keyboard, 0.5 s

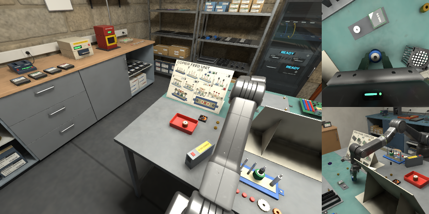R 583 589 735, 16 98 12, 60 0 -80, 35. Base. Camera 625, 0 61 80, 100 0 0

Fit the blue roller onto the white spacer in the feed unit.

> a22 r98 s11 x10
